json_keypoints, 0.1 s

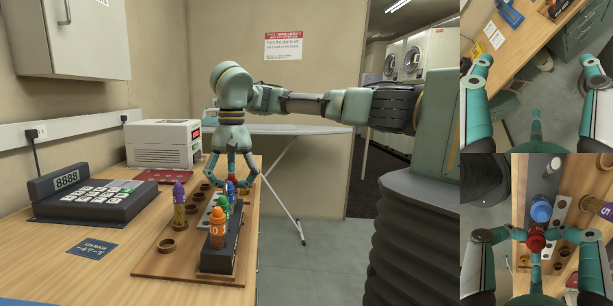R 391 -367 94, 0 1 -100, 55 -84 0, 30, tips 0 -23 132, 20 11 132, -19 11 132. L 379 179 265, 48 -55 -68, -78 -62 -4, 142, tips 0 82 147, 71 -41 147, -71 -41 147. Base. Camera 646 121 308, -44 -86 -23, -89 46 0
{"right": {"points": [390.8, -367.6, 213.7, 377.9, -346.1, 93.8, 404.9, -387.6, 93.7], "thumb": [0.0, -23.4, 132.0], "index": [20.0, 11.4, 132.1], "middle": [-19.2, 10.6, 132.4]}, "left": {"points": [322.0, 245.2, 347.1, 316.1, 128.4, 261.7, 442.7, 229.3, 268.7], "thumb": [0.0, 82.0, 146.6], "index": [71.1, -41.1, 146.5], "middle": [-71.1, -41.1, 146.5]}, "base": [0.0, 0.0, 0.000]}

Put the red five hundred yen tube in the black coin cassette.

{"right": {"points": [383.1, -399.9, 216.2, 366.5, -360.8, 97.9, 408.2, -422.2, 95.1], "thumb": [0.0, -37.9, 137.5], "index": [35.0, 20.4, 140.1], "middle": [-32.8, 18.6, 139.4]}, "left": {"points": [321.9, 245.4, 347.2, 316.0, 128.6, 261.8, 442.6, 229.5, 268.8]}}
